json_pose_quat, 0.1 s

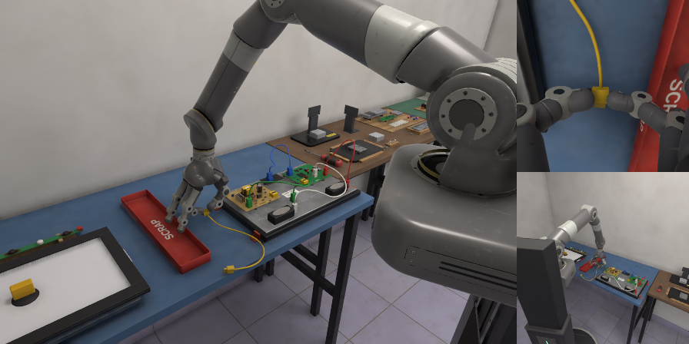R 646 -170 847, 1 4 -100, 44 90 4, 12, tips 0 -21 158, 30 95 176, 0 14 160, -30 100 174. Base. Camera 145 576 1447, 36 -81 -46, -91 -42 3
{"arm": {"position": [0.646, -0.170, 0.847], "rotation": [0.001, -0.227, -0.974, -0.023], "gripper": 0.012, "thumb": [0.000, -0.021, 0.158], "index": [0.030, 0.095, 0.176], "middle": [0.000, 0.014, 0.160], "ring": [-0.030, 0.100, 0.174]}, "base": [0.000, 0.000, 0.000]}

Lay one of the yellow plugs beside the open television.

{"arm": {"position": [0.668, -0.181, 0.818], "rotation": [-0.006, -0.227, -0.974, -0.024], "gripper": 0.000, "thumb": [0.000, -0.015, 0.155], "middle": [0.000, 0.006, 0.156], "ring": [-0.030, 0.101, 0.174]}}
